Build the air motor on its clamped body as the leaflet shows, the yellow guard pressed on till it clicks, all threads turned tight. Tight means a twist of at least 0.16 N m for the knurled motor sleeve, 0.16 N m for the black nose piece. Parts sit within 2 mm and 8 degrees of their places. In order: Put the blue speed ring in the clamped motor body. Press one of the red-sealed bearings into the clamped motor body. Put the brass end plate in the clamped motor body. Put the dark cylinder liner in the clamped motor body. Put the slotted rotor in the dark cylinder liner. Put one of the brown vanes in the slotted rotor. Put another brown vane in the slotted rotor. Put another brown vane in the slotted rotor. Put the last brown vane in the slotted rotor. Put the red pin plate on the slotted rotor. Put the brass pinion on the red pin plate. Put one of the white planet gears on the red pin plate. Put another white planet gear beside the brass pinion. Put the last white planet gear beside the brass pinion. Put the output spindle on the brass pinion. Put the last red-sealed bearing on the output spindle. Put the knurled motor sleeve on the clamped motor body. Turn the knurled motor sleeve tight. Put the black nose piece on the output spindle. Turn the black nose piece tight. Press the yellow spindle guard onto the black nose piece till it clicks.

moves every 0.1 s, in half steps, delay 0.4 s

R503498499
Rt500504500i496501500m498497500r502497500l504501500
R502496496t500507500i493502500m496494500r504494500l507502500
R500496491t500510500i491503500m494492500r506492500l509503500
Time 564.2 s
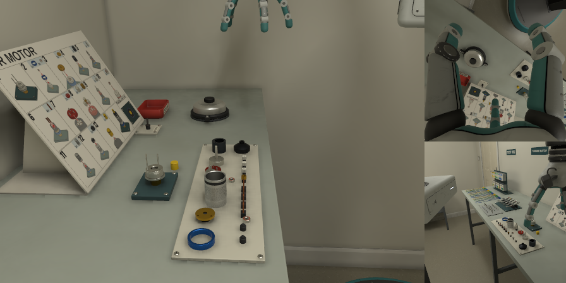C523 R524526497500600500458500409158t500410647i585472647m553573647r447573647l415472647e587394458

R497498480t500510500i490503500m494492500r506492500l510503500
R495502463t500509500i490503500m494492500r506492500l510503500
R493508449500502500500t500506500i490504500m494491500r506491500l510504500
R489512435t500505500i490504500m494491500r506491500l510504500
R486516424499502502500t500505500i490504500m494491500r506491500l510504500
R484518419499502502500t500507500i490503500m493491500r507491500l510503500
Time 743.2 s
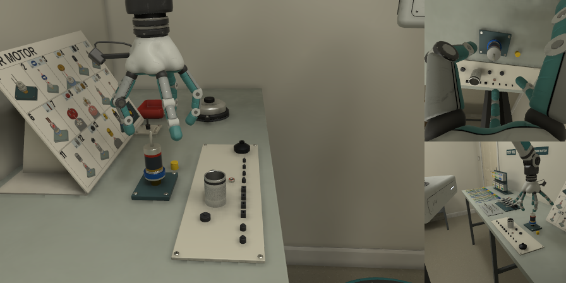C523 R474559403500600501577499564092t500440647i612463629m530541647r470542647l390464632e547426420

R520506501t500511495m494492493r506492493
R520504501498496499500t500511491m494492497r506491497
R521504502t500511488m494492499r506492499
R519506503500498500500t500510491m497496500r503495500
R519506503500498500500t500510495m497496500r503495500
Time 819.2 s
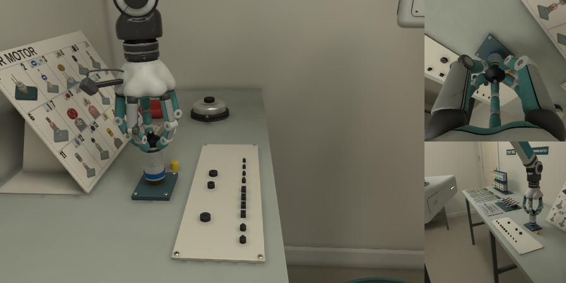C523 R469568402500600500540500591033t500476646i523492646m514520646r485519645l477492646e541435420

hold
hold
Rt500508496i488505494m491488493r507491495l513505494
Rt500503499i496502498m497496498r503497498l504502498
Rt500499500i501500500m500501500r500501500l499500500
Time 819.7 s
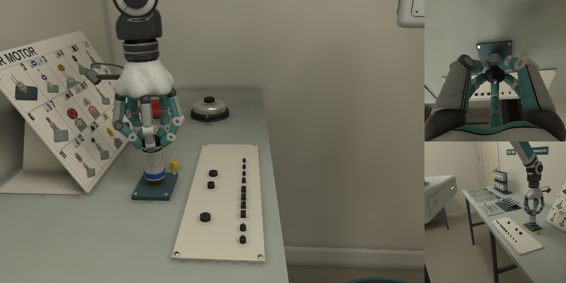C523 R469568402501600500589500545033t500476646i523492646m513520646r485519645l477492646e541435420

Rm500501500
Rt500499500m500501500r500501500
Ri500500499r499501500l499500500
Rt500498500i502499500m501502500r498502500l497499500
Rt500497499i503499499m501502499
R502498501r499501500
Rt500499500i501500500m502502500r500501500
R502498501500492500500i501500501r500501500l499500500
R502496501499456502500t500499501i501500501r499502501
R502496501499418502500
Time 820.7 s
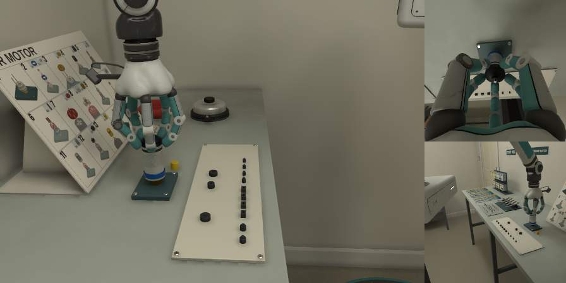C523 R469568402501600500589499546040t500472646i526491646m515523646r483522646l473491646e541435420

R504498502500398500500l499500500
R504498502500394500500
R502498501500392500500m501500500
R502496501500392500500
R504498502500394500500
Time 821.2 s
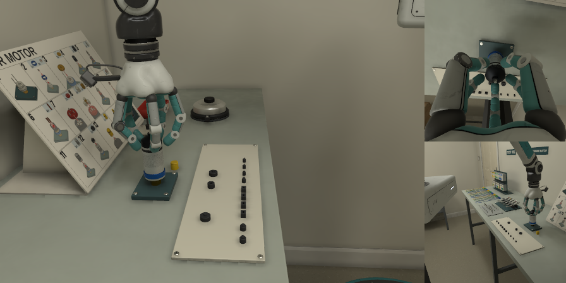C523 R469568402500600500571500571044t500470647i528491646m517524646r482524647l472491646e542435420

R504498502499394502500
R504498502500394500500
R502496501500392500500
R503498499500392500500
R504498502500394500500
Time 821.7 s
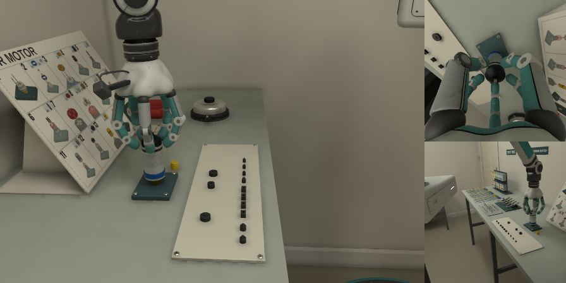C523 R469568402500600500480500598044t500470647i528491646m518524646r482524647l471491646e541435419

R504498502500394500500
R502496501500394500500
R503496499500394500500
R503498499500392500500
R504498502500392500500
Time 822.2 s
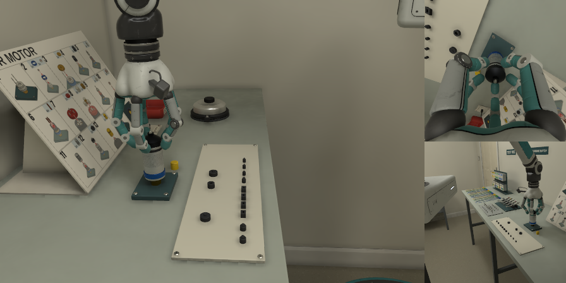C523 R469568402500600500407500538044t500470647i528491646m518524646r482524647l471491646e542435419

R504498502500394500500
R504498502500394500500
R502498501500392500500
R502496501500392500500
R502496501500394500500
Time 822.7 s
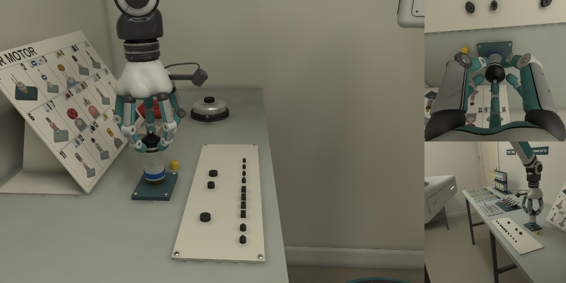C523 R469568402500600500417500444044t500470647i528491646m518524646r482524647l471491646e542435420

R504498502500394500500
R504498502500394500500
R504498500500394500500
R503498499500392500500
R502498501500394500500
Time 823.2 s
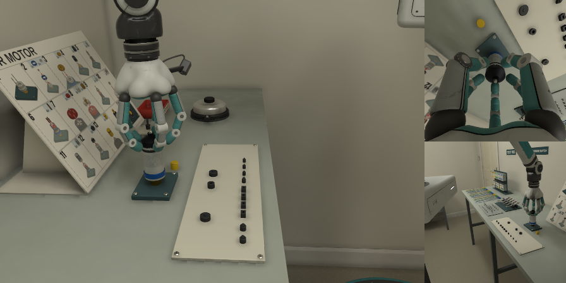C523 R469568402500600500501500400044t500470647i528491646m518524646r482524647l471491646e542435420

R502496501499424502500
R502496501499466502500
hold
R504498502
R504498502500500500500t500501500r501499500
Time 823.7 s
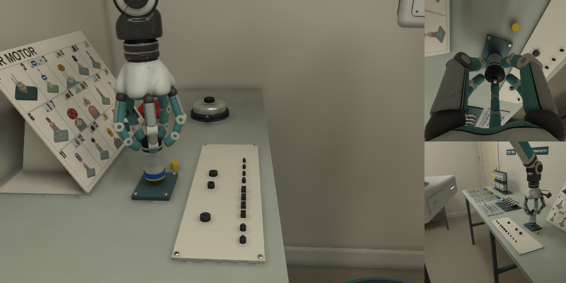C523 R469568402501600500584500445044t500470647i528491646m518524646r482524647l471491646e541435420

R504498502500470500500t500504500i497501500m498497500r503496500l503501500
R502498501500428500500t500505500i496501500m497497500r504496500l504501500
R503498499500428500500t500505500m497497500r504496500
R504498500500464500500t500504500i496501500m497496500l504501500
R504496502t500501500i499500500m500499500r502498499l501500500
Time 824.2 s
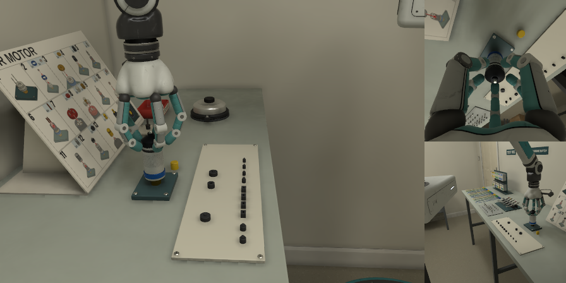C523 R469568402500600500592500461044t500470647i528491646m518524646r482524647l471491646e542435420

Rt500506497i493503497m496494497r506493496l507502497
R504498502500500500500t500511494i486505493m492489493r510487492l513505493
Rt500512494i486505493m492488493r510487492l514505493
Rt500509496i489503495m494491495r508490494l510503495
R504496502500528500500
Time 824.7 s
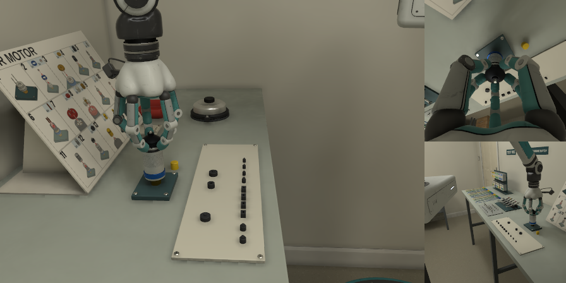C523 R469568402500600500600500498036t500474647i525492647m515521647r485520647l475492647e542435420

R504496502500570500500t500509496r509489494l511503495
R504496502500598500500t500512495i486504493m492489494r510487492l513504494
R504496502500606500500t500513494i484505492m491487493r511485491l515504493
R504496502500606500500
R504496502500606500500
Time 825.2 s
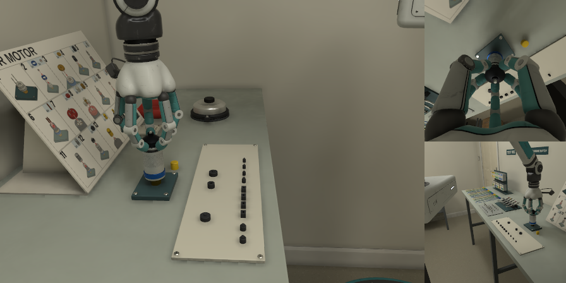C523 R469568402500600500599500484033t500475646i523492646m514520646r486520647l476492646e541435420

R504496502500608500500
R504496502500608500500
R504496502500608500500
R504496502502606501500
R504496502502606501500
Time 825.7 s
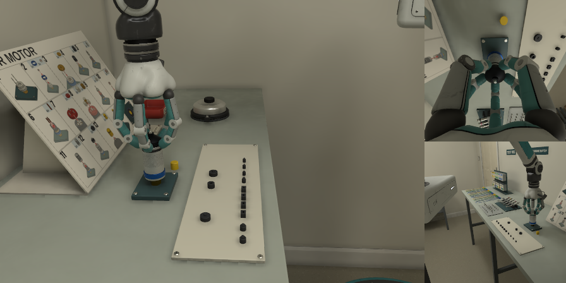C523 R469568402500600500543500410032t500475646i523492646m514519646r486519646l477493646e541435420

R504496502500608500500
R504496502500608500500
R504496502500606500500
R504496502500606500500
R504496502500608500500
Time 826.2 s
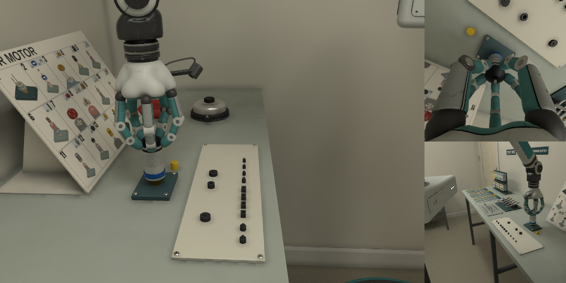C523 R469568402500600500448500414032t500476646i523492646m514520646r486520646l477493646e542435419

R504496502500608500500
R504496502500606500500m490487492r510484491l514502493
R504496502500606500500
R504496502500608500500
R504496500500608500500
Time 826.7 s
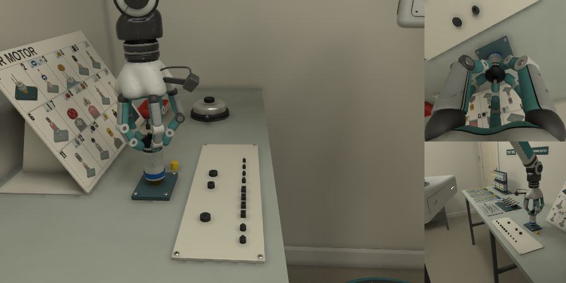C523 R469568402500600500400500496032t500476646i523492646m514520646r486520646l477493646e541435420

R504496500500608500500
R504496502500606500500
R504496502500606500500
R504496502500608500500
R504496500500608500500
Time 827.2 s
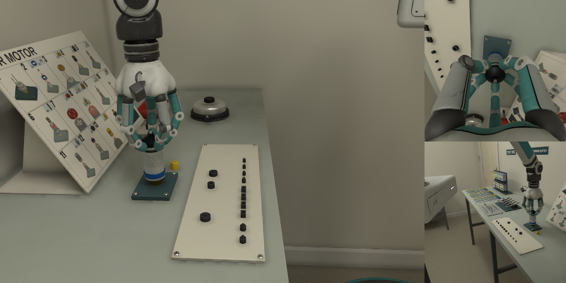C523 R469568402500600500442500581032t500476646i523492646m514520646r486519646l477492646e541435420

R504496500500606500500
R502496501500606500500
R502496501500608500500
R504496502500594500500
R504496502500554500500
